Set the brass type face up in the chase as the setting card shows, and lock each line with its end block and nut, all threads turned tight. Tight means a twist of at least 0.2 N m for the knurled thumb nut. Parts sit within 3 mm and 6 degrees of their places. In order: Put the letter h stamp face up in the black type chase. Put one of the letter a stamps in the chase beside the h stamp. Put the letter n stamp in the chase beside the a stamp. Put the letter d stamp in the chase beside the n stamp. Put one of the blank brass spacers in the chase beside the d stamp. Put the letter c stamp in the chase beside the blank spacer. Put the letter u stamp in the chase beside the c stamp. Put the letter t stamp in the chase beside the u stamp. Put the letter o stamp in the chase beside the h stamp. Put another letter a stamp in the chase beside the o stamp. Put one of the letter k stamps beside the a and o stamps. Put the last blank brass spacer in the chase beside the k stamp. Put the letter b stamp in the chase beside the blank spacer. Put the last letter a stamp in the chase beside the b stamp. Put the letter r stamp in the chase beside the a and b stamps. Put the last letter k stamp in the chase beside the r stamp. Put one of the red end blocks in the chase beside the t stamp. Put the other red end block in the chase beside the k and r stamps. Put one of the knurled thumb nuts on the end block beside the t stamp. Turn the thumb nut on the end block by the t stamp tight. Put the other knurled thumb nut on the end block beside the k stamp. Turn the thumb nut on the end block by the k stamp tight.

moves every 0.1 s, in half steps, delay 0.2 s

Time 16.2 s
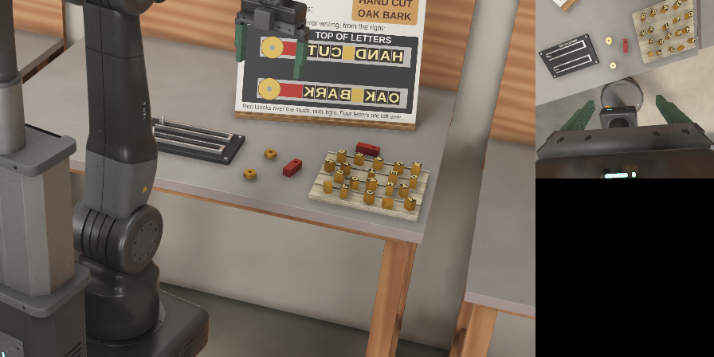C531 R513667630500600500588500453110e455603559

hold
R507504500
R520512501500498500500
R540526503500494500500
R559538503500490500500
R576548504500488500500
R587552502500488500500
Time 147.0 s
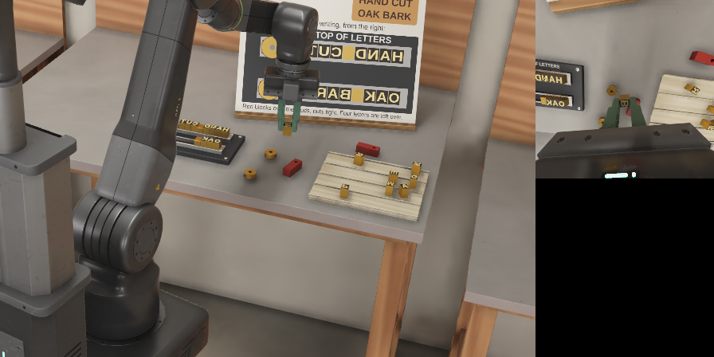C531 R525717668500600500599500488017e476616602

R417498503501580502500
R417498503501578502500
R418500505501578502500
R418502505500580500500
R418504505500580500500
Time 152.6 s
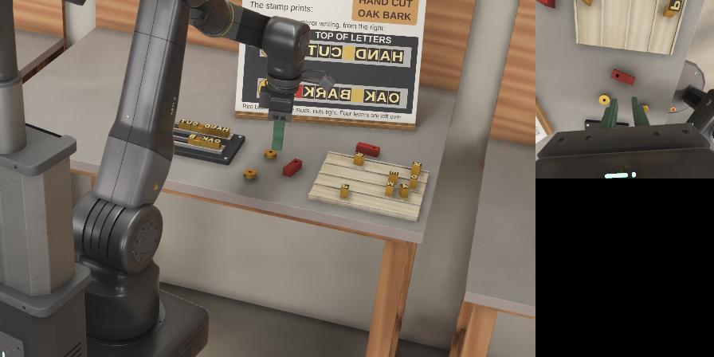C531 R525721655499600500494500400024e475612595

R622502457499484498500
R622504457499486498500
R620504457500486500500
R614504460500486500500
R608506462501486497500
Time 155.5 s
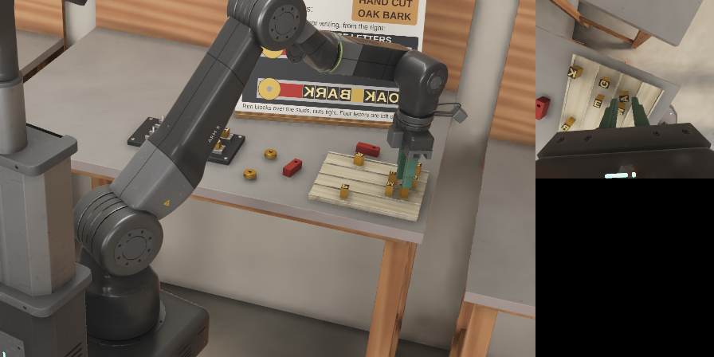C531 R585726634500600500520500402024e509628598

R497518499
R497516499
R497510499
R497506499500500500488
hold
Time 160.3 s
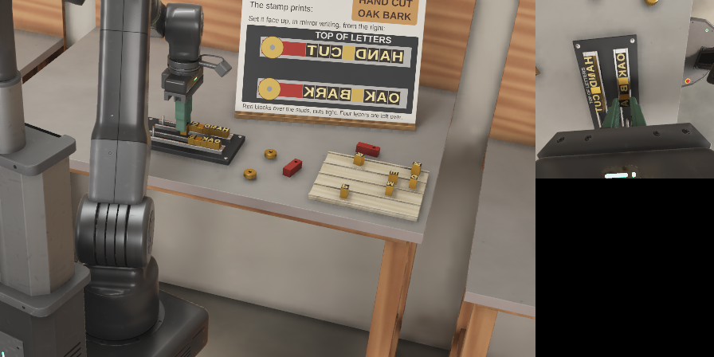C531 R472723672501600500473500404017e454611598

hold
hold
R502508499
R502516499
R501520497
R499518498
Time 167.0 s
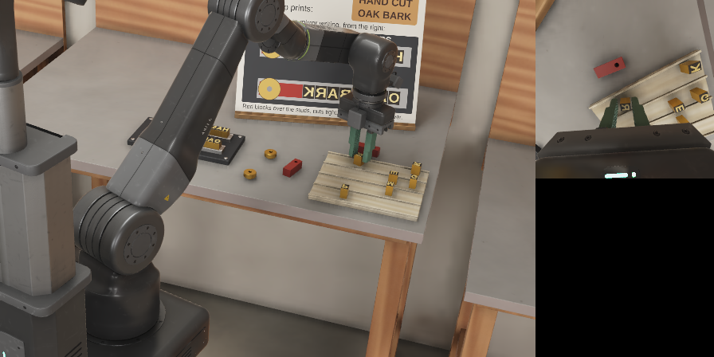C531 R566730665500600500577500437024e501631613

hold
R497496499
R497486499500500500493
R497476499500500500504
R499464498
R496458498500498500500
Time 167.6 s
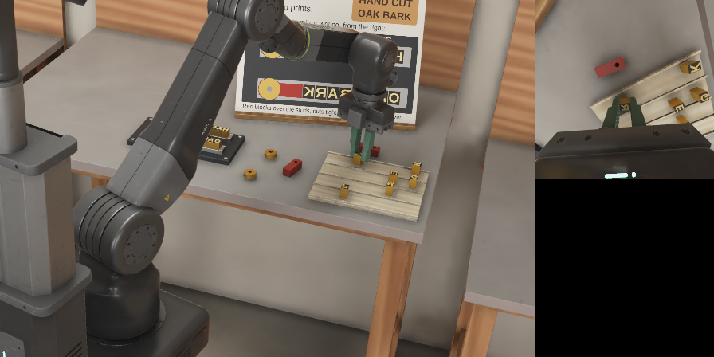C531 R566730665500600500577500437017e501631612

R481462500500488500500
R462474503500474500500
R432482505500456500500
R404484507500440500500
R385484509500434500500
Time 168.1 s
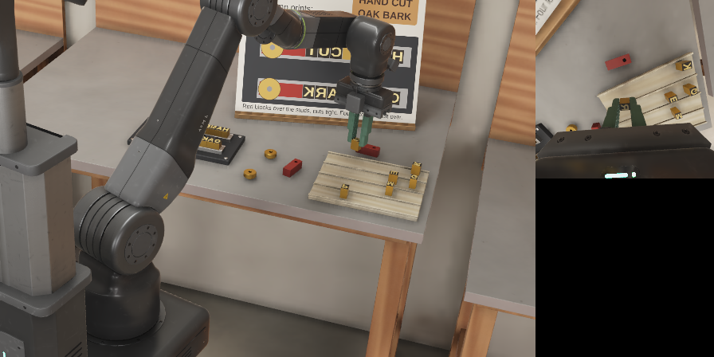C531 R563721665500600500583500444017e497627610

R376486510500432500500
R373490510500432500500
R375492509500432500500
R375492509500432500500
R375494509498432501500
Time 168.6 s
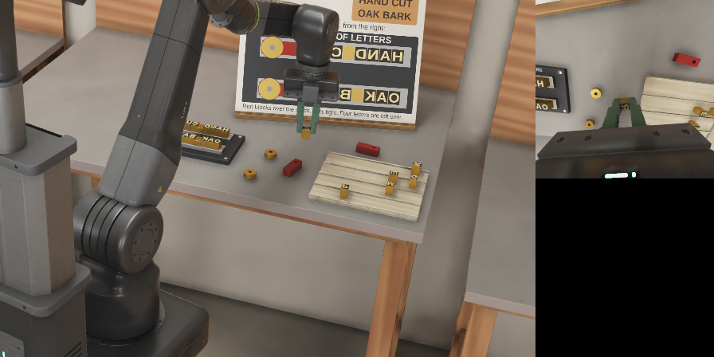C531 R533718668500600500600500500017e480617604

R373498510499432503500
R374500512501432502500
R375500509501432502500
R378502509500434500500
R384506508500434500500
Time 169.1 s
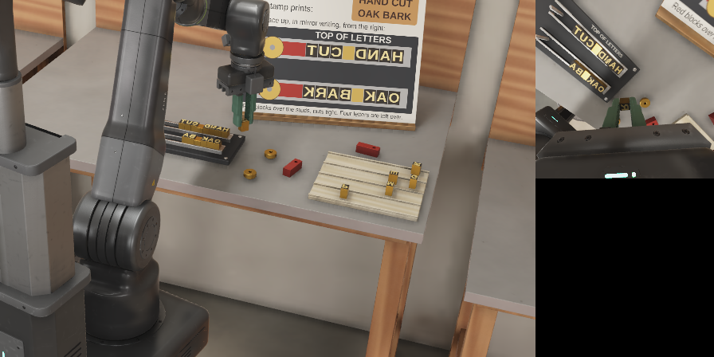C531 R500717670500600500580500560017e464612599

R396508507501434502500
R422510505501448502500
R450514504498466501500
R477516501498484501500
R493514500
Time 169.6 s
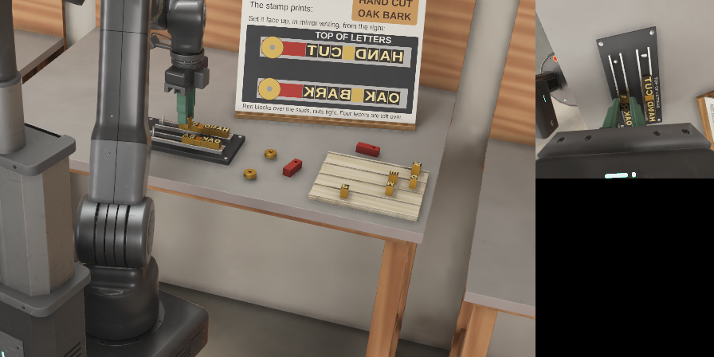C531 R471719673501600500534500594017e454610596

R502510499503500501500
R502504499
hold
R501500497
hold
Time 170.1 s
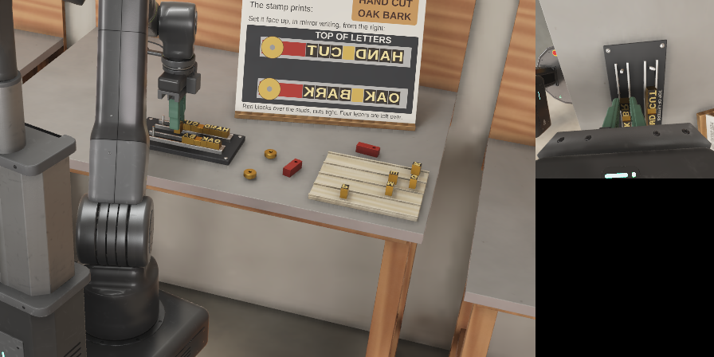C531 R468723673500600500527500596017e453611598

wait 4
R502498496
hold
hold
hold
R500508500
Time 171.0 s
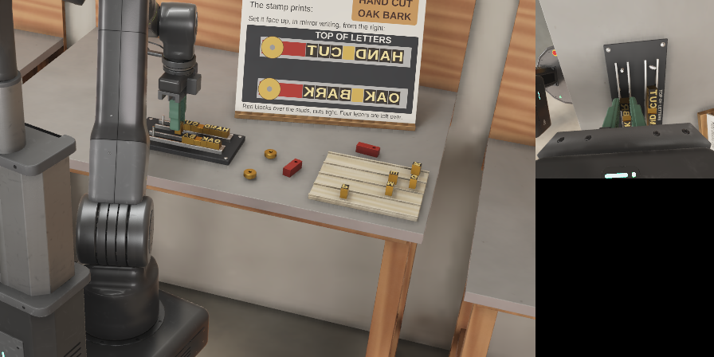C531 R469723673500600500527500596017e453611598

R500516500
R500518500
R501516497
R501516497
R501514497
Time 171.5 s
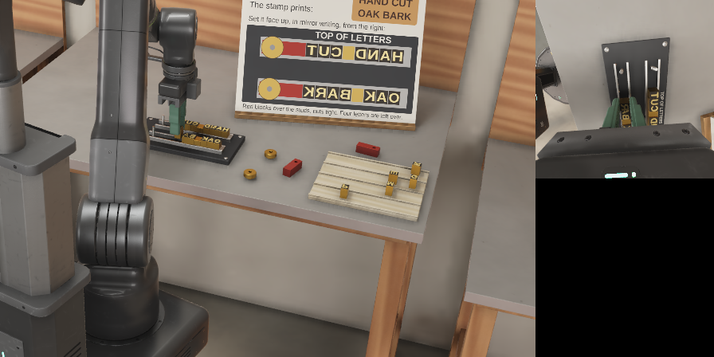C531 R469726673500600500527500596017e453612600

R503510498
R505506497
hold
R501500497
hold
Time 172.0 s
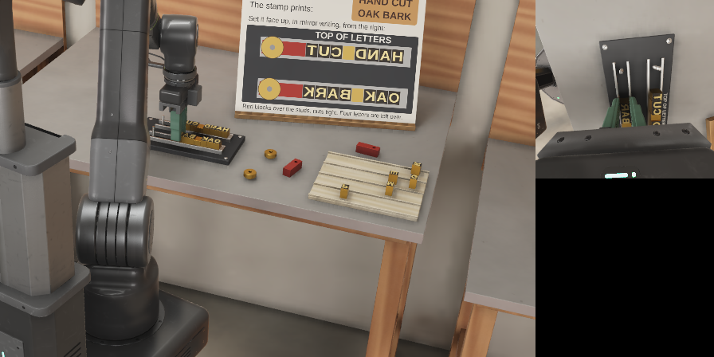C531 R469729673500600500527500596017e453613602

hold
R501500497500500500510
R501500497500500500507
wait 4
R500494500
R500486500
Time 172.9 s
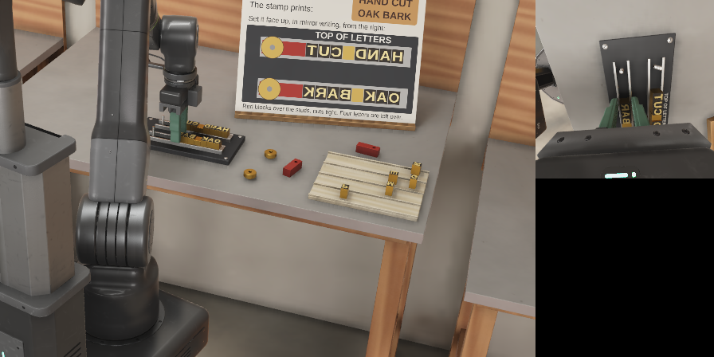C531 R469730673500600500527500596024e453613602

R501478497
R501474497
R510476496500504500500
R526480495500512500500
R552486493500522500500
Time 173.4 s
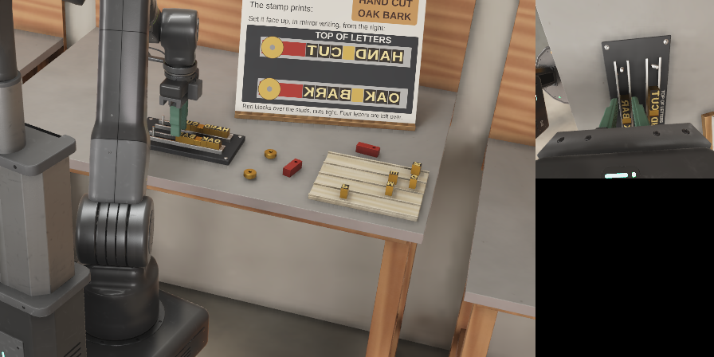C531 R469725673500600500527500596024e453612600

R583490489500536500500
R607492486500544500500
R621492485500546500500
R625492484500546500500
R627492483500546500500
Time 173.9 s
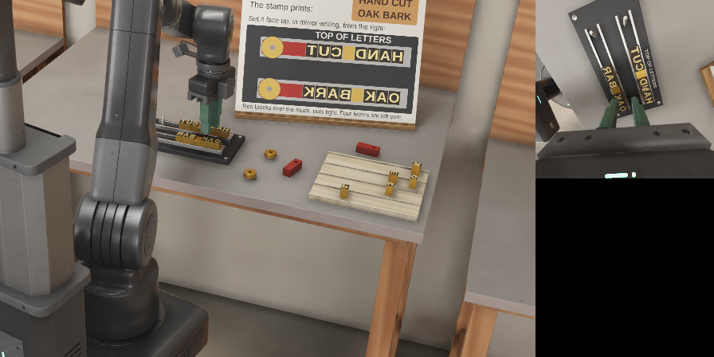C531 R489722671500600500553500585024e460612599

R627494483499546498500
R627496483499546498500
R627496483501546497500
R627498483501546497500
R625498484500546500500
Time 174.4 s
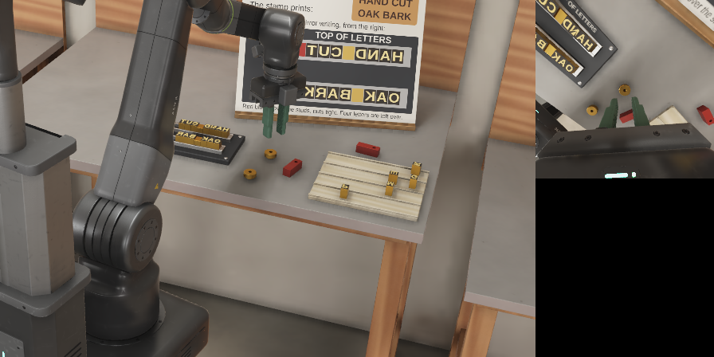C531 R523721667499600500584501555024e474615602

R626500486500546500500
R627502483499546498500
R625502484499546498500
R625502484502546499500
R625504484502546499500
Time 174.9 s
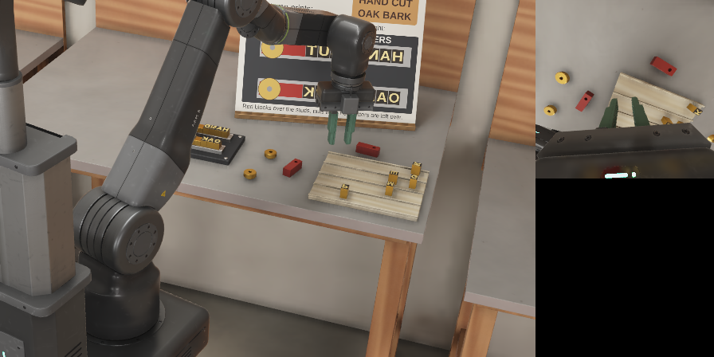C531 R558721663499600499599501515024e492623607

R621504485501546497500
R612506485499546498500
R591506489499540498500
R564508492502528499500
R534508495502516499500
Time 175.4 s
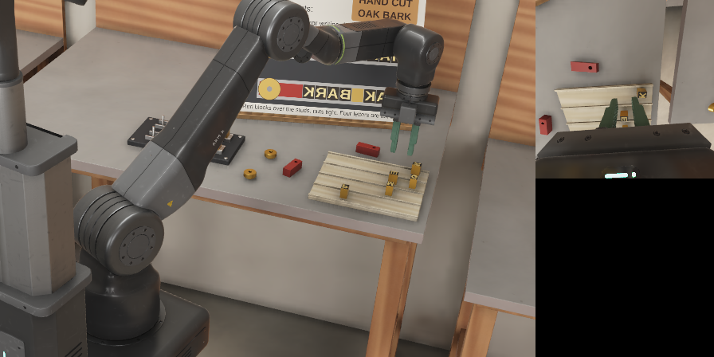C531 R590723659499600500596500472024e512638612

R512510497
R500510500499502498500
R497506499
hold
hold
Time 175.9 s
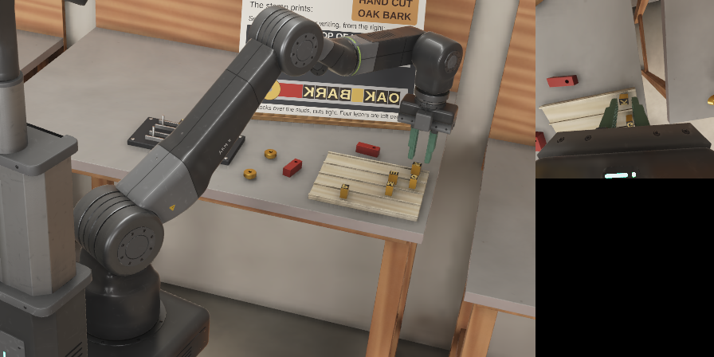C531 R597726659500600500592500462024e519645613

hold
hold
hold
R496496500
R494496502
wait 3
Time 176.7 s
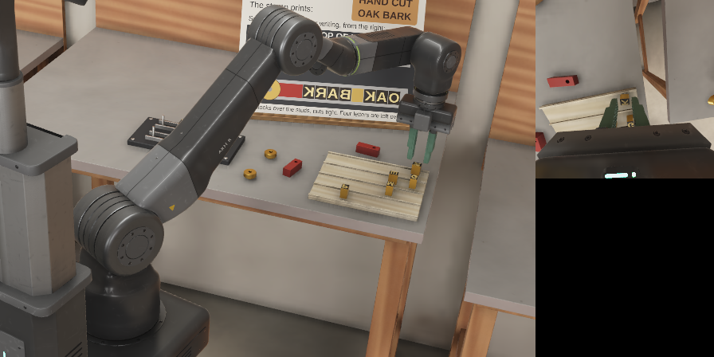C531 R596726659500600500593500462024e518645613

R497504499
R496510500500498500500
R496510500
R497508499
R497510499
R497512499
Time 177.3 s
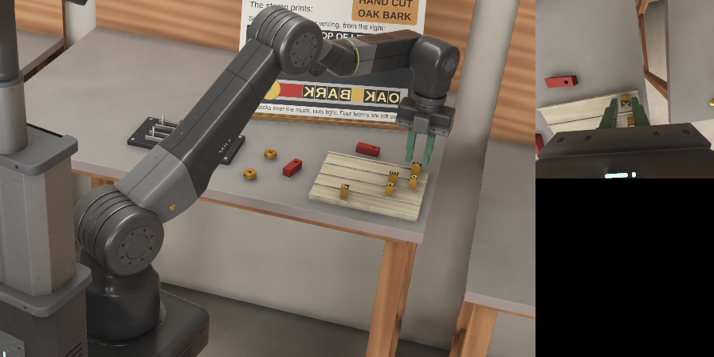C531 R596728659500600500593500463024e519646613

R497508499
R497504499500500500488
hold
R497500499
hold
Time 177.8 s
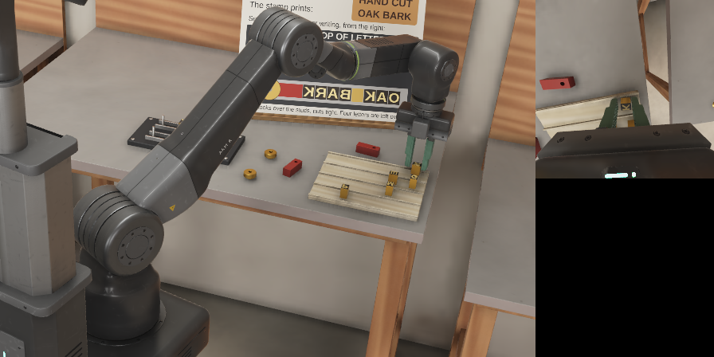C531 R596730659500600500593500463024e519646614

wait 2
R497496499500500500493
R497488499500500500504
R499474498
R499462498
R494456499
R479464501500492500500
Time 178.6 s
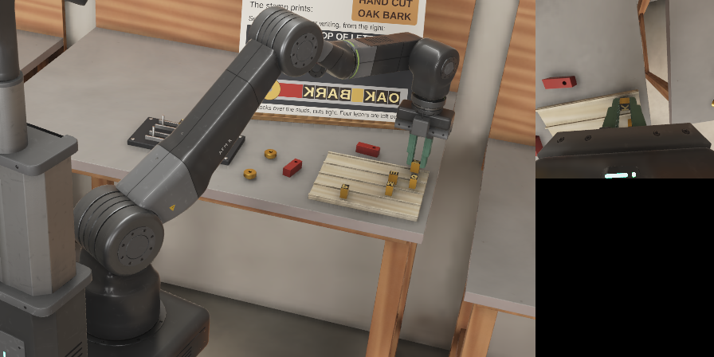C531 R596728659500600500593500463017e519646613

R458476505500482500500
R427484509500470500500
R400484511500460500500
R380484513500456500500
R371488514500454500500
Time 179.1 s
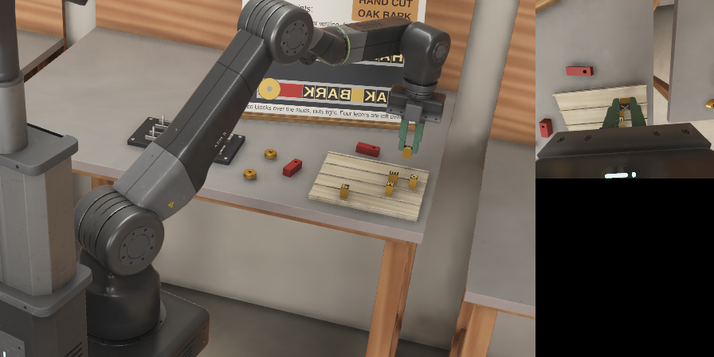C531 R588721660500600500597500475017e512638612

R368490516500454500500
R368490516500454500500
R367490514500454500500
R367492514501454502500
R368494513501454502500
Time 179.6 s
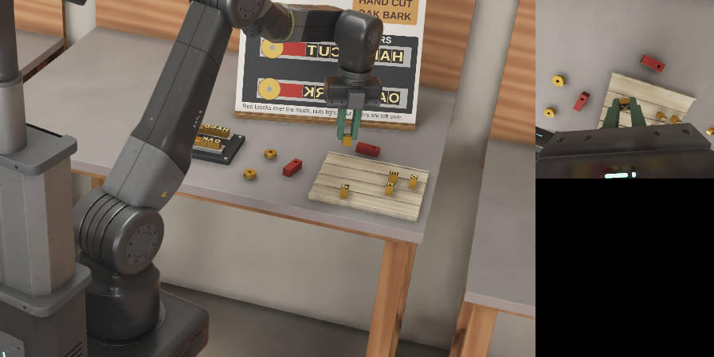C531 R554718664501600500599499517017e491623607

R369496515498454501500
R369498515498454501500
R369500515501454502500
R368500513501456502500
R368500513500456500500
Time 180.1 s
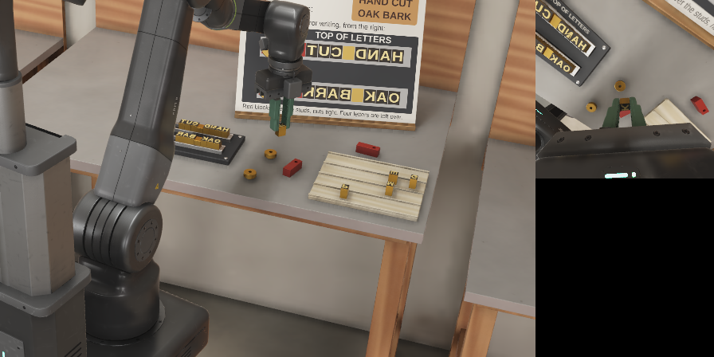C531 R519717668501600499582500557017e473614601

R369502515500454500500
R371504514501454502500
R378506514499454503500
R392506512499456503500
R418510510501466502500
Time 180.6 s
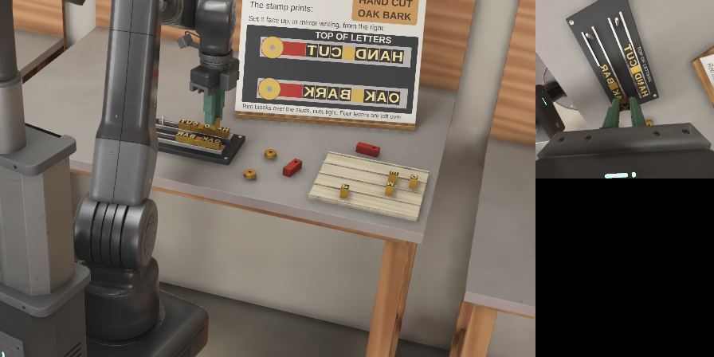C531 R484718672501600500552500585017e458611597

R447512506501478502500
R475514502500488500500
R493512500
R501510497
hold
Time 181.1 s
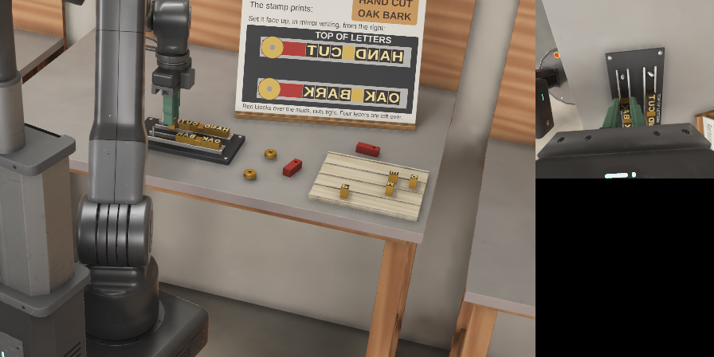C531 R465721674500600500527500596017e452611598

R502502499
hold
hold
hold
hold
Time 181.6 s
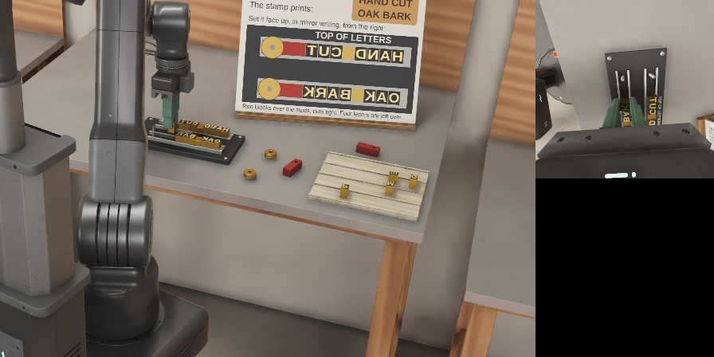C531 R465723674500600500527500596017e452611599

hold
R502498496
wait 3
R501508497
R499516498
R499520498
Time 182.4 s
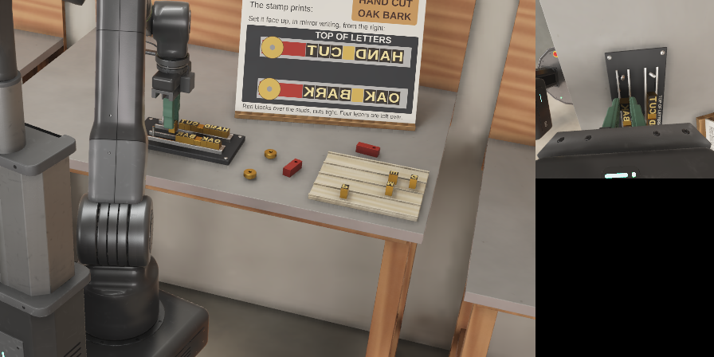C531 R465723674500600500527500596017e452611599

R499518498
R501516497
R502514499
R503510498
R505506497
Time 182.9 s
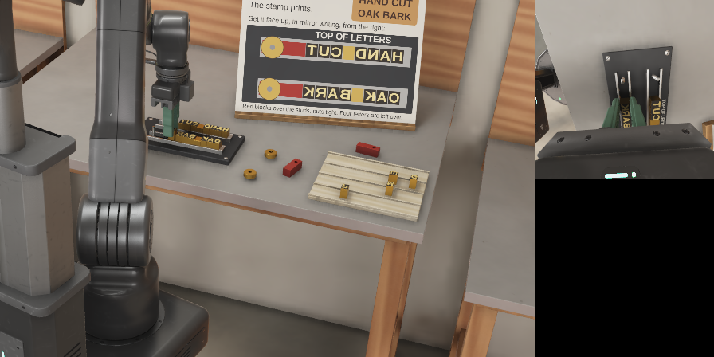C531 R465728674500600500527500596017e452612601

hold
hold
hold
R501500497500500500510
R501500497500500500507
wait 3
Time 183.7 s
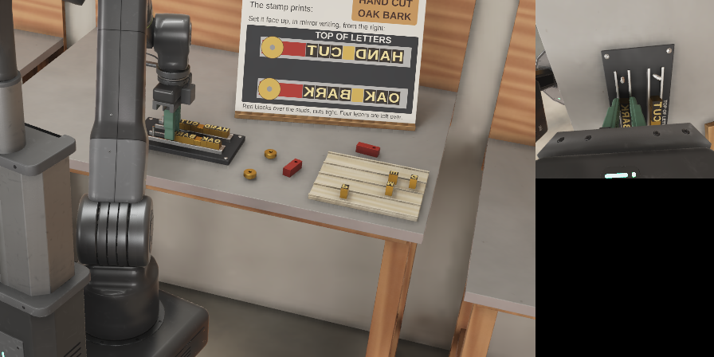C531 R466729674500600500527500596017e452613602

hold
R502494499
R502486499
R499480498
R499474498
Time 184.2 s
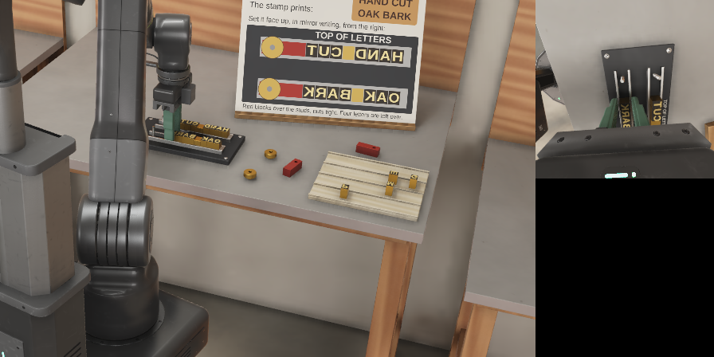C531 R466729674500600500527500596024e452613602

R508474497500506500504
R521478492500518500500
R541484486500538500500
R563488479500558500500
R579490475500568500500
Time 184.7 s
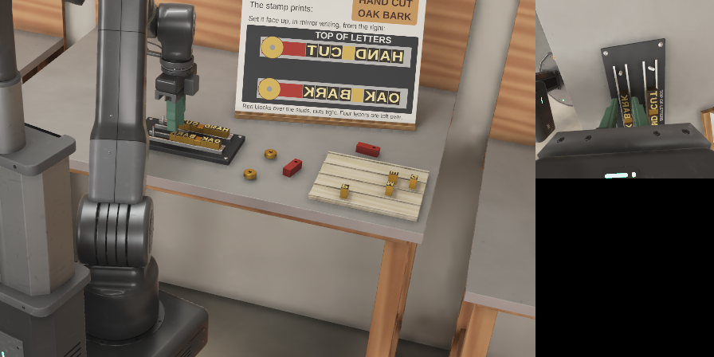C531 R469723673500600500535500594024e453611599

R589490472500572500500
R595492470500574500500
R597494469502572499500
R595498470502572499500
R595500470499572498500
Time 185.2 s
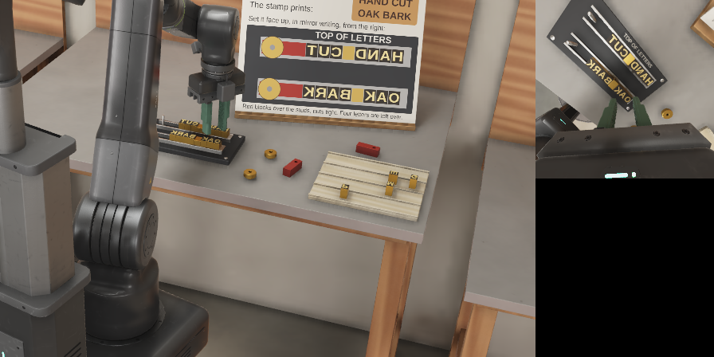C531 R491721666499600500585501553028e460610596

R595502470499572498500
R596502472500572500500
R592504472500572500500
R584506475499572498500
R567508479499564498500
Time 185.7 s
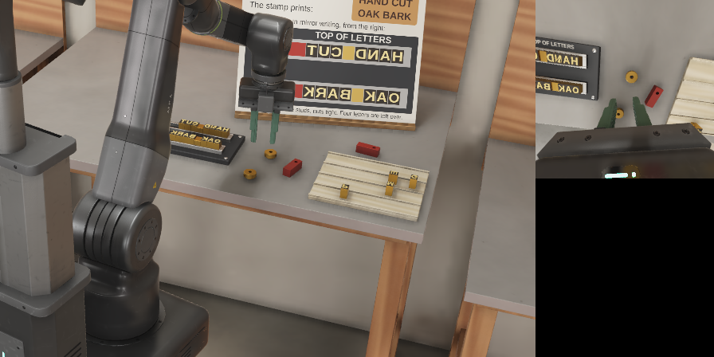C531 R517721659499600500599501489028e470612596

R549512483500546500500
R527518490500528500500
R510526494
R501526497
R499514498
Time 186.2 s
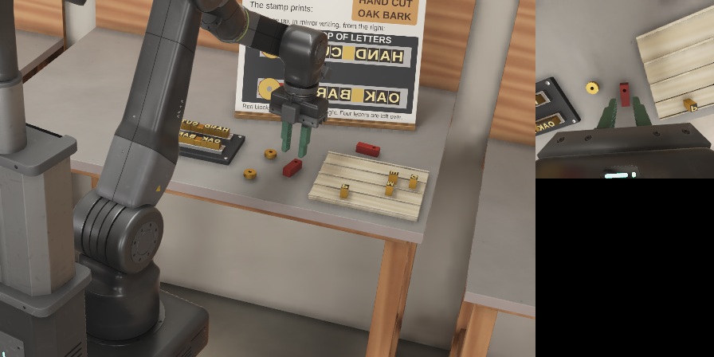C531 R531725655499600500585500448028e478614599

R497504499
hold
hold
hold
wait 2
R497498499
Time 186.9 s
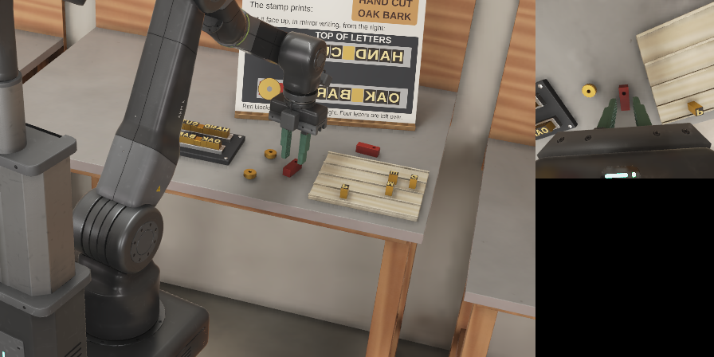C531 R531728655500600500585500448028e479615600

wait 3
R499506498
R499514498502502499500
R499516498
R499514498500500500500
R499510498
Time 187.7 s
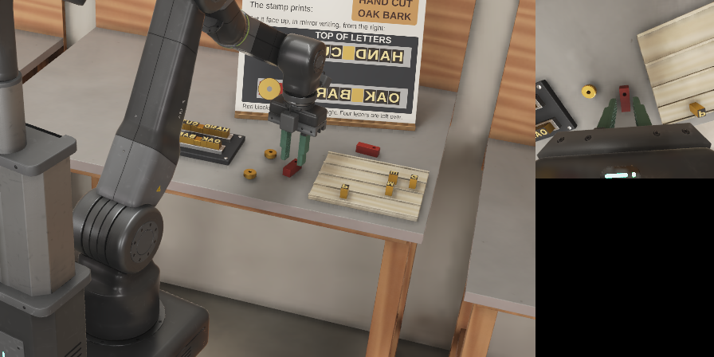C531 R530730655500600500585500448028e480616601

R499504498500500500484
hold
hold
R499500498
hold
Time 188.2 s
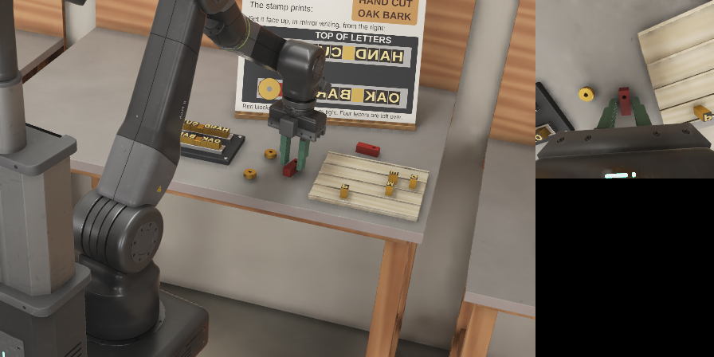C531 R531732655500600500585500447028e480616602

hold
R499498498500500500493
R499484498
R499468498500500500504
R499454498
R496448500500498500500
R485456507500488500500
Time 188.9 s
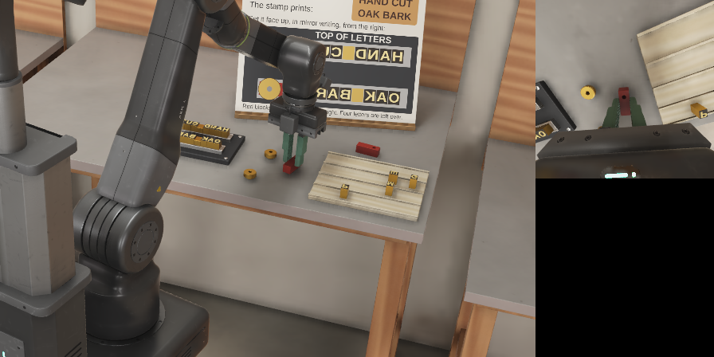C531 R531729655500600500585500447017e479616601

R468470513500474500500
R445478526500452500500
R426480536500436500500
R409484544500428500500
R401486546500428500500
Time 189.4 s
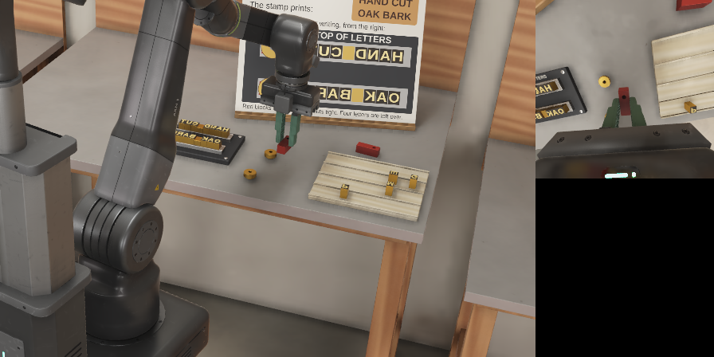C531 R524720658500600500594500465017e474613597

R398488549500428500500
R399492550501426502500
R399494550501426502500
R398496549501428502500
R400498548500428500500
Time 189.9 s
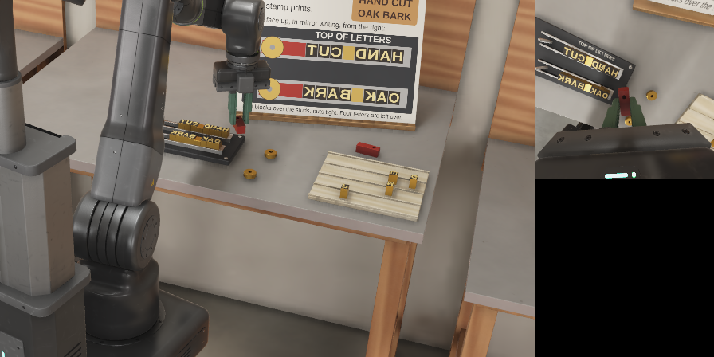C531 R498716671500600500595500532017e464612599

R403502548500428500500
R406504546501428502500
R416506539501430502500
R438510530501444502500
R460514519501464502500
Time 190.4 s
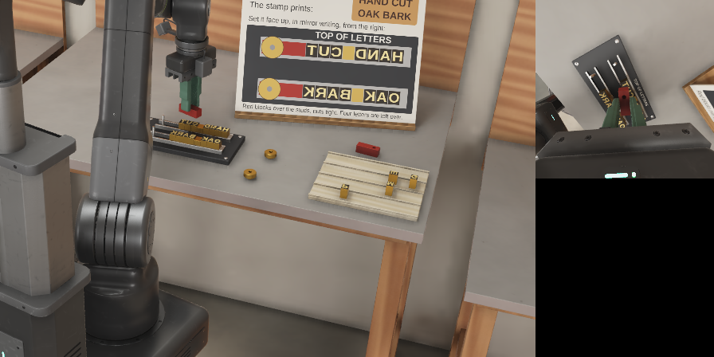C531 R472717684500600499554500584017e454614605

R481516507501482502500
R496514500
R501510497
R501504497
R501500497
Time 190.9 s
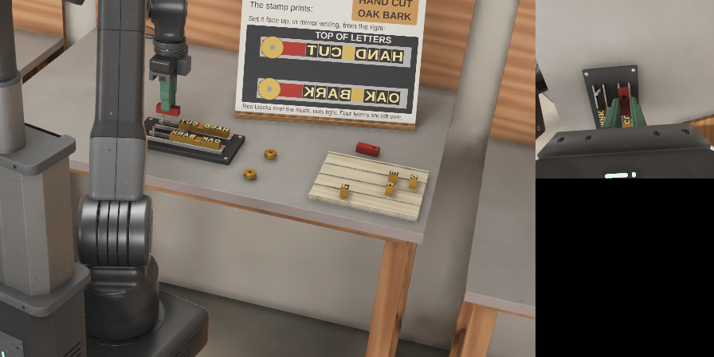C531 R462721689500600500527500596017e451616609

hold
hold
hold
hold
R502498496
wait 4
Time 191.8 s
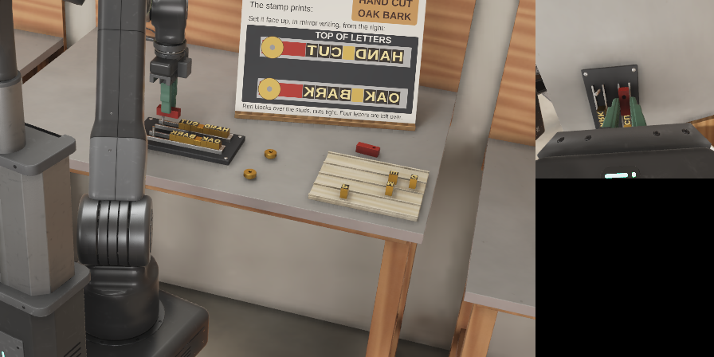C531 R462722689500600500527500596017e451617610

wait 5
R501500497
R501502497
R499506498
R499510498
R501510497
R501510497
R501510497
